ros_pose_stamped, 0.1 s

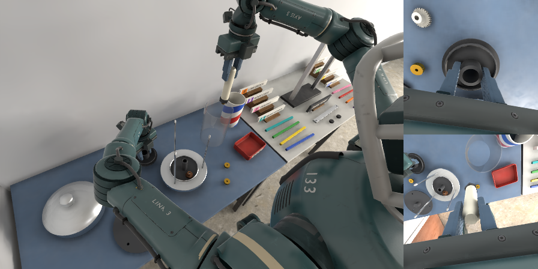R 486 -85 420, 0 0 -100, -1 -100 0, 25. L 588 189 57, 0 0 -100, 34 -94 0, 35. Base. Camera 122 315 766, 47 -43 -77, -56 -82 11
right_pose: {position: {x: 0.4863, y: -0.0854, z: 0.4203}, orientation: {x: -1.000, y: 0.005, z: -0.002, w: 0.001}}
right_gripper: {position: 0.0247}
left_pose: {position: {x: 0.5876, y: 0.1891, z: 0.0570}, orientation: {x: -0.985, y: -0.174, z: -0.001, w: 0.000}}
left_gripper: {position: 0.0350}
base: {forward: 0.0000, left: 0.0000, turn_left: 0.000}

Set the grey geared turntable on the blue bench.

right_pose: {position: {x: 0.4859, y: -0.0854, z: 0.4201}, orientation: {x: -1.000, y: 0.005, z: -0.002, w: 0.001}}
right_gripper: {position: 0.0148}
left_pose: {position: {x: 0.5875, y: 0.1892, z: 0.0450}, orientation: {x: -0.984, y: -0.177, z: -0.003, w: -0.001}}
left_gripper: {position: 0.0272}
